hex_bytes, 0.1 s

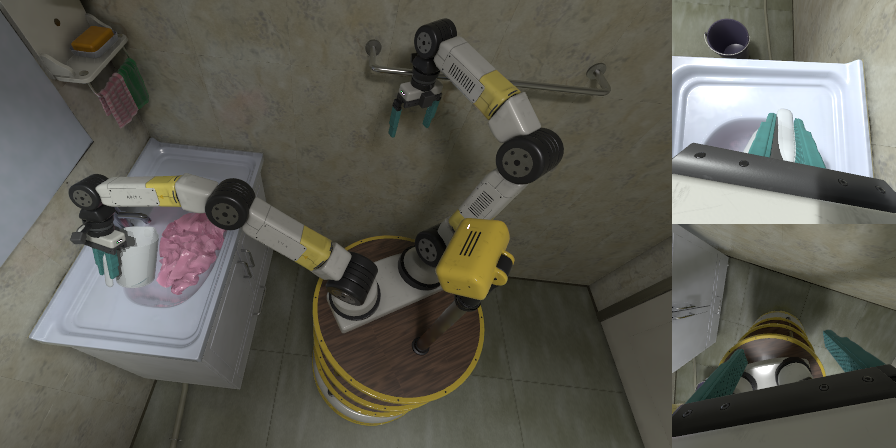R 256 655 806, 0 100 0, 91 0 41, 110. L -617 914 431, -15 90 -41, -95 -1 31, 24. Camera 1978, 4 83 56, 100 -5 0

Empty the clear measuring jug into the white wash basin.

8008008008008008000007E581E7C67C48CB852FFA
